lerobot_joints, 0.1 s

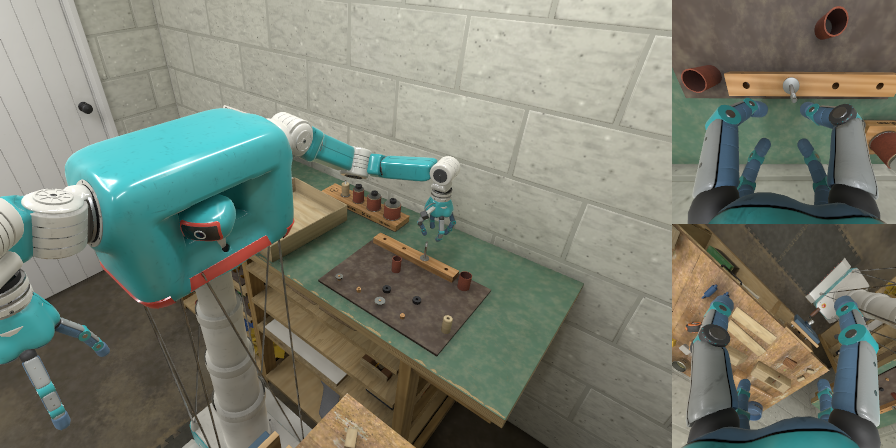R joints 85 105 -59 127 115 -101 -43, 298 -379 454, 1 -9 -100, 2 100 -9, 126, tips 0 -73 123, 72 0 123, 0 72 123, -72 0 123. L joints -4 56 16 95 55 -103 39, 311 620 137, 0 0 -100, -71 -71 0, 51, tips 0 32 123, 32 0 123, 0 -32 124, -32 0 123. Torso joints 625. Base. Camera 775 -360 901, -55 61 -58, 75 66 -1
{"right_j1.pos": 84.8, "right_j2.pos": 104.6, "right_j3.pos": -59.0, "right_j4.pos": 127.4, "right_j5.pos": 115.4, "right_j6.pos": -100.8, "right_j7.pos": -43.4, "right_grip.pos": 100, "right_thumb_x.pos": 0.0, "right_thumb_y.pos": -72.6, "right_thumb_z.pos": 123.2, "right_index_x.pos": 72.5, "right_index_y.pos": 0.0, "right_index_z.pos": 123.2, "right_middle_x.pos": 0.0, "right_middle_y.pos": 72.4, "right_middle_z.pos": 123.3, "right_ring_x.pos": -72.4, "right_ring_y.pos": 0.0, "right_ring_z.pos": 123.2, "left_j1.pos": -3.7, "left_j2.pos": 55.5, "left_j3.pos": 16.1, "left_j4.pos": 94.9, "left_j5.pos": 54.7, "left_j6.pos": -102.5, "left_j7.pos": 38.5, "left_grip.pos": 40, "left_thumb_x.pos": 0.0, "left_thumb_y.pos": 32.1, "left_thumb_z.pos": 123.2, "left_index_x.pos": 32.2, "left_index_y.pos": 0.0, "left_index_z.pos": 123.1, "left_middle_x.pos": 0.0, "left_middle_y.pos": -31.9, "left_middle_z.pos": 123.6, "left_ring_x.pos": -32.3, "left_ring_y.pos": 0.0, "left_ring_z.pos": 122.9, "t1.pos": 625.0, "forward.pos": 0.0, "left.pos": 0.0, "turn_left.pos": 0.0}

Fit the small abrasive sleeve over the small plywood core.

{"right_j1.pos": 84.8, "right_j2.pos": 104.6, "right_j3.pos": -59.0, "right_j4.pos": 127.3, "right_j5.pos": 115.4, "right_j6.pos": -100.8, "right_j7.pos": -43.4, "right_grip.pos": 100, "right_thumb_x.pos": 0.0, "right_thumb_y.pos": -72.6, "right_thumb_z.pos": 123.2, "right_index_x.pos": 72.5, "right_index_y.pos": 0.0, "right_index_z.pos": 123.2, "right_middle_x.pos": 0.0, "right_middle_y.pos": 72.4, "right_middle_z.pos": 123.3, "right_ring_x.pos": -72.4, "right_ring_y.pos": 0.0, "right_ring_z.pos": 123.3, "left_j1.pos": 6.9, "left_j2.pos": 54.4, "left_j3.pos": 9.2, "left_j4.pos": 87.8, "left_j5.pos": 52.0, "left_j6.pos": -102.6, "left_j7.pos": 39.4, "left_grip.pos": 40, "left_thumb_x.pos": 0.0, "left_thumb_y.pos": 32.2, "left_thumb_z.pos": 123.2, "left_index_x.pos": 32.3, "left_index_y.pos": 0.0, "left_index_z.pos": 123.1, "left_middle_x.pos": 0.0, "left_middle_y.pos": -32.1, "left_middle_z.pos": 123.5, "left_ring_x.pos": -32.1, "left_ring_y.pos": 0.0, "left_ring_z.pos": 123.7, "t1.pos": 625.1, "forward.pos": 0.1, "left.pos": 0.0, "turn_left.pos": 0.0}
